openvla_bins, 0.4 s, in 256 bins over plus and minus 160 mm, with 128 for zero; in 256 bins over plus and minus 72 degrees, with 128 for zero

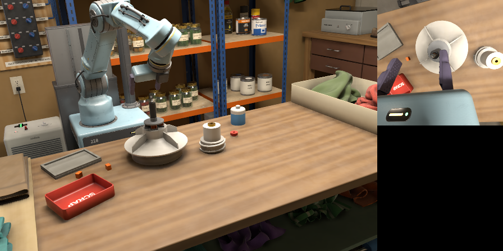R -103 -124 1118, -18 59 79, 90 -22 36, 72. Base. Camera 521, -6 -93 -37

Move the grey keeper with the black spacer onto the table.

128 131 129 128 128 128 255 128 128 128
